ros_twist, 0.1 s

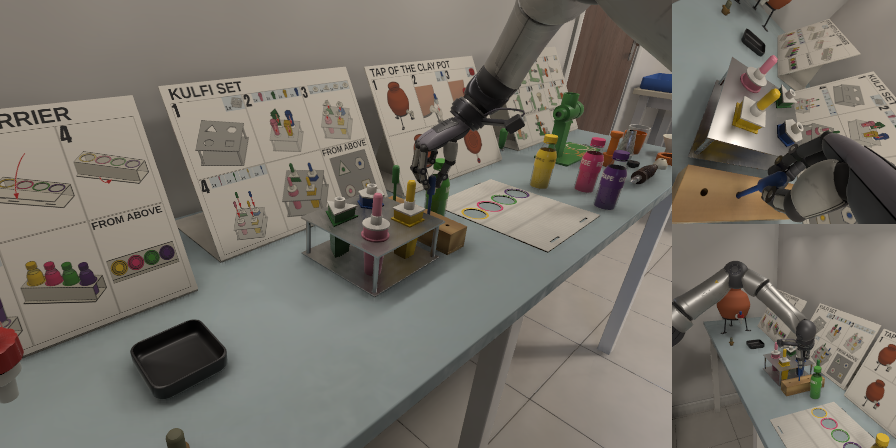R 423 -462 111, 0 0 -100, 91 40 0, 6, tips 13 28 104, 20 49 106, 5 45 105, -9 34 52. Base. Camera 382 286 399, 25 -85 -46, -96 -29 2

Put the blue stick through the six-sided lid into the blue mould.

twist: {linear: {x: 0.009, y: 0.007, z: 0.160}, angular: {x: 0.00, y: 0.00, z: 0.00}}
gripper: {position: 0.000}
thumb: {thumb_x: 0.000, thumb_y: 0.000, thumb_z: 0.000}
index: {index_x: 0.000, index_y: 0.000, index_z: 0.000}
middle: {middle_x: 0.000, middle_y: 0.000, middle_z: 0.000}
ring: {ring_x: 0.000, ring_y: 0.000, ring_z: 0.000}
cmd_vel: {linear: {x: 0.000, y: 0.000}, angular: {z: 0.00}}
